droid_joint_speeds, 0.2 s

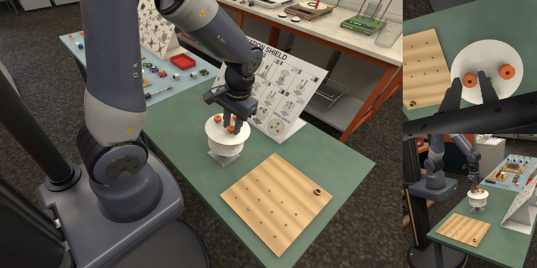R joints 5 21 111 0 48 -9, 391 -29 181, 1 1 -100, -5 100 0, 31. Torso joints 584. Base. Camera 11 -330 644, 45 52 -72, 77 -64 2

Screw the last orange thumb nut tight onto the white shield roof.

[-0.01, 0.01, -0.01, -0.01, 0.00, -2.06, 0.72, 0.000, 0.000, 0.000, 0.00]
